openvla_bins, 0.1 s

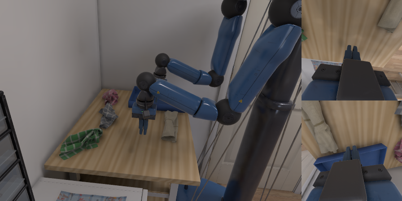R 23 -7 1109, -16 88 45, -98 -19 1, 7. L -32 129 851, -6 90 44, 99 10 -6, 6. Base. Camera 583, 6 -90 -44

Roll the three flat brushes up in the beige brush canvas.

133 132 126 128 130 126 16 136 125 137 128 128 128 16 128 128 128
